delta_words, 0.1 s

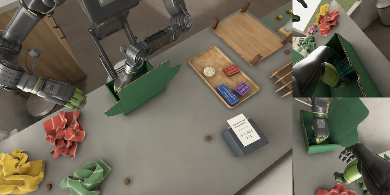R -313 567 245, 8 100 0, 98 -8 -19, 41, tips 15 19 124, 21 75 125, 4 75 125, -13 76 122, -27 78 109. L -145 717 344, 11 99 -14, 81 -1 58, 40, tips 15 -9 124, 15 -84 125, 6 -44 70, -10 -40 62, -22 -40 56. Base. Camera 741, -6 92 39, 100 6 0

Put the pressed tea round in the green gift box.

R right 0 tipaway 0 close 1t500500500m500500500r500500500l500500500 L up 6 tipaway 0 close 1t500500500i500499500m500500503r500500502l500500503 B500500500
